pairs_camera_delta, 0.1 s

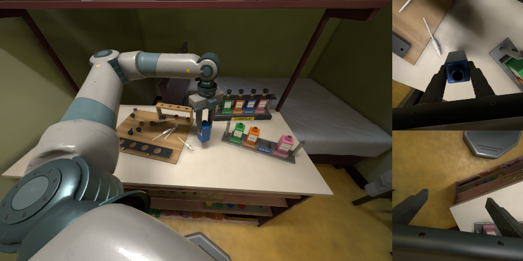R 450 157 261, 0 72 70, -83 -39 40, 128. L 38 -16 595, 0 72 70, 86 -36 37, 46. Base. Head 34 44. Camera 554, 0 -72 -70

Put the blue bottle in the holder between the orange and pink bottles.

R: position x=+0 y=+0 z=+0 rotation rx=+0.1 ry=+0.0 rz=+0.0 | L: position x=+87 y=+19 z=-20 rotation rx=+0.0 ry=-6.1 rz=-6.6 grip=-5 | base forward=+0 left=+0 turn_left=+0.0
